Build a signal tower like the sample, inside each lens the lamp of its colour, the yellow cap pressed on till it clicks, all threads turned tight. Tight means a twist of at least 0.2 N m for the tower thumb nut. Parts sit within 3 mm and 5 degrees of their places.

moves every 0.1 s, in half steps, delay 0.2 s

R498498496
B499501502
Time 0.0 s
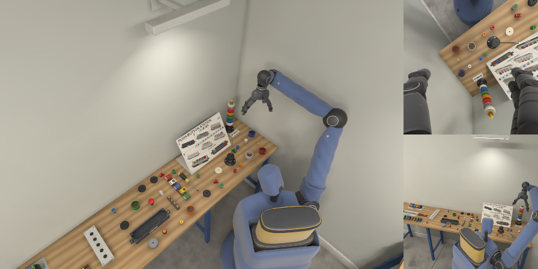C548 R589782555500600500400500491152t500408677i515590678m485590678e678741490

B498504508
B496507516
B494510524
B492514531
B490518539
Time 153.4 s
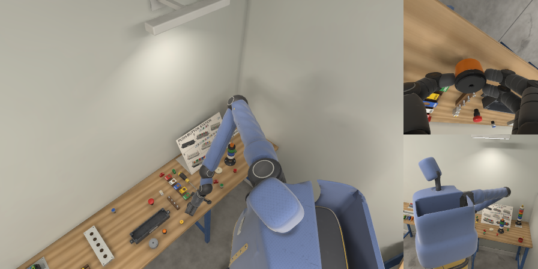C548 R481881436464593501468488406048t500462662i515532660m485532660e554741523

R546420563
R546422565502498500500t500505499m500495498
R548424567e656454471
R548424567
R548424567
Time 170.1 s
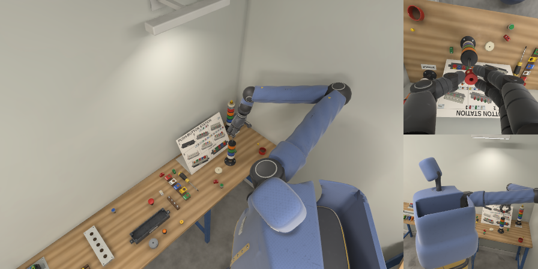C548 R553812531484598508431494428016t500478676i515513678m485519678e662694485

R498560498
R498558498t500506498i500496498m500494498e486524518
R500552496t500507498
R500536496i500495498m500493498
R500522496
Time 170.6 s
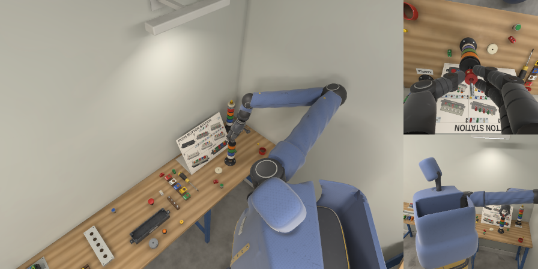C548 R553827532484598508431494428015t500478676i515513678m485519678e659699488

Rt500506498i500496499m500495498
Rt500505498i500497499
R498498498
hold
Rt500504499i500498500m500496499
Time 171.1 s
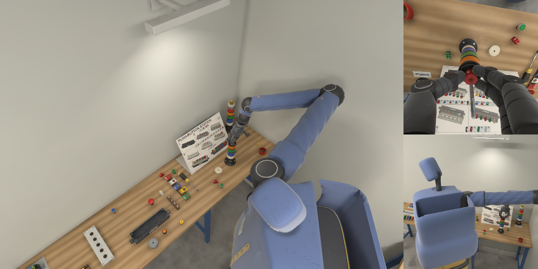C548 R553833531484598508431494428015t500478676i515513678m485519678e658701490

Rt500496502i500509503m500507503
Rt500470508i500524507m500522506
Rt500447506i500557506m500552505
Rt500441499i500557503m500560499
Rt500457493i500550495m500548495
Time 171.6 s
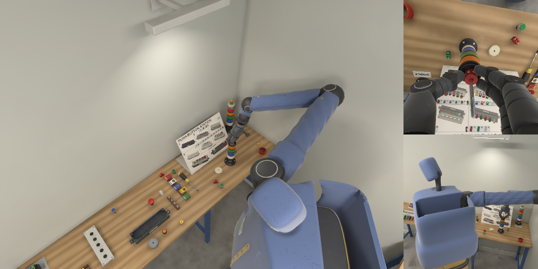C548 R553833531484598508431494428029t500471679i515519680m485526681e658701490

Ri500528493m500527493
Rt500492497i500518494
Rt500496498
R502496496t500502499i500499498m500498499
R508488487t500511500i500489500m500488500
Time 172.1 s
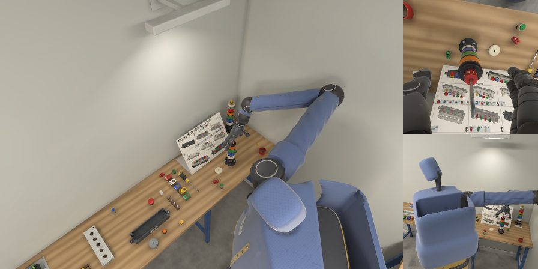C548 R553833531484598508431494428152t500410677i515586680m485589679e658701490

R516476470500498500500t500512500i500488500m500488500
R517466444500488500500t500511500i500489500m500489500e529488470
R509462422500476498500t500508499i500489499m500489499e527488473
R487470411500468498500i500489500m500489500e505490491
R465484408498464498500t500505500i500489500m500489500e485494512
